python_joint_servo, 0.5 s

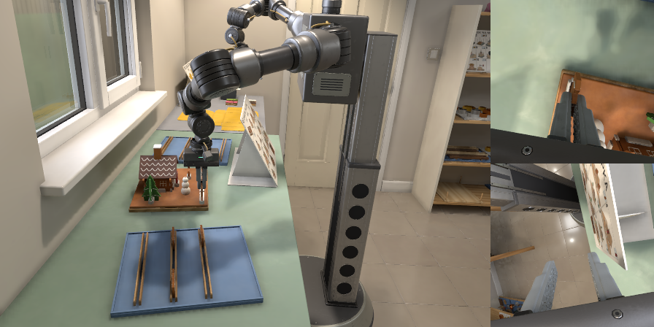R joints 123 53 -126 129 -66 42 -103, 312 -298 341, -48 24 -84, 87 3 -49, 40. L joints 82 41 -114 108 -64 -14 76, 444 292 93, 0 0 -100, 98 18 0, 5. Torso joints 834. Base. Camera 228 1401 636, 6 -92 -38, -100 -8 3
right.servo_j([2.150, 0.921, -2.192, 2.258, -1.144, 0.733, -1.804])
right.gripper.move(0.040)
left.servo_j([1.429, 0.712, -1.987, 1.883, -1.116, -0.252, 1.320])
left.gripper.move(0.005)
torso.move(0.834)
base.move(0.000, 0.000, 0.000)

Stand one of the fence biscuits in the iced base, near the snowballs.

right.servo_j([2.149, 0.921, -2.193, 2.256, -1.144, 0.733, -1.807])
left.servo_j([1.397, 0.648, -1.974, 1.849, -1.109, -0.272, 1.351])
left.gripper.move(0.000)
